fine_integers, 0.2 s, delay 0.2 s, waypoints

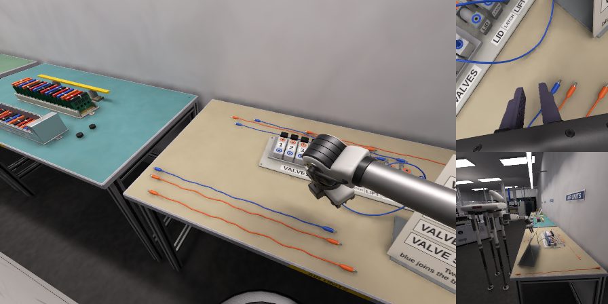R 656 -99 117, 34 -32 -89, -69 -72 0, 21. Base. Camera 245 33 592, 67 29 -69, 39 -92 0
65627,-9912,11674,26797,-10835,6607,2139,0,0,0

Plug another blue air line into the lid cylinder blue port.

62608,-7941,6674,20540,-15776,7801,2139,75,-7,-1
